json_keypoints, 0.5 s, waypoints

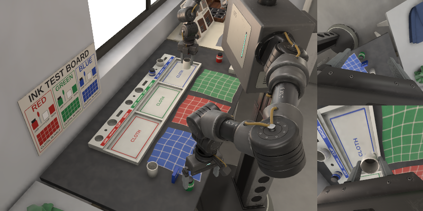R 215 -494 121, 0 0 -100, -86 51 0, 48. L 328 400 222, 0 0 -100, 94 33 0, 110. Base. Camera 535 998 1075, -8 -76 -65, -100 10 0
{"right": {"points": [214.5, -494.6, 241.1, 243.7, -511.4, 121.0, 185.5, -477.1, 121.1]}, "left": {"points": [327.8, 400.6, 341.9, 389.4, 422.0, 222.0, 266.8, 378.8, 221.8]}, "base": [0.0, 0.0, 0.000]}

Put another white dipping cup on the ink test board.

{"right": {"points": [392.0, -406.3, 241.0, 419.4, -422.6, 121.0, 364.5, -390.1, 121.0]}, "left": {"points": [327.8, 400.8, 341.7, 389.3, 422.2, 221.8, 266.7, 378.9, 221.7]}}
